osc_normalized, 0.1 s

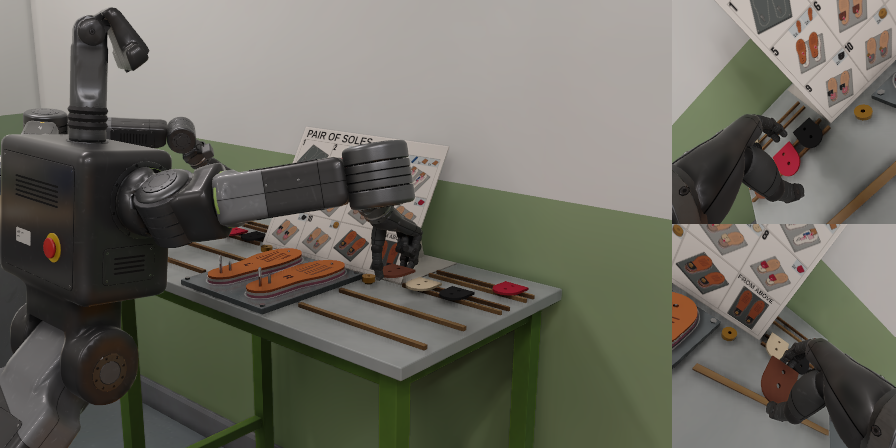R 510 -277 73, 1 -1 -100, 100 -4 1, 61, tips 15 10 124, 23 85 125, 6 85 125, -10 43 56, -22 41 51. L 578 314 78, 0 0 -100, -98 21 0, 76, tips 15 -1 124, 24 -92 126, 6 -92 125, -10 -40 66, -21 -39 59. Base. Camera -690 -1274 582, 70 67 -26, 69 -72 -1

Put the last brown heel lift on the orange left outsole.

[-0.084, 0.121, 0.010, 0.000, 0.002, 0.008, 0.05, 0.000, 0.000, 0.000, 0.000, 0.000, 0.000, 0.000, 0.000, 0.000, 0.000, 0.000, 0.000, 0.000, 0.000, 0.000, 0.045, 0.135, -0.005, -0.006, 0.003, 0.127, -0.58, 0.000, 0.000, 0.000, 0.000, 0.000, 0.000, 0.000, 0.000, 0.000, 0.000, 0.000, 0.000, 0.000, 0.000, 0.000, 0.000, 0.000, 0.000]
